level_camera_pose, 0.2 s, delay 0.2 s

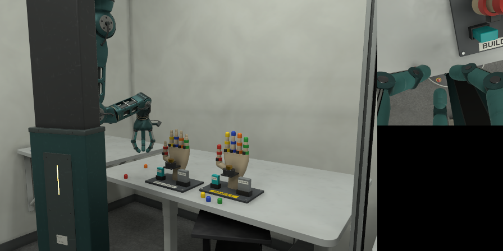R -220 313 1442, 0 100 -6, 14 -6 -99, 29, tips 0 -23 153, 19 11 152, -20 11 152. Base. Camera 459, 0 14 99, 100 0 0
R445578610500600494514494401029t500500500i500500500m500500500 B500500500

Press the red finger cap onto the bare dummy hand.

R426596612500600499556499417029
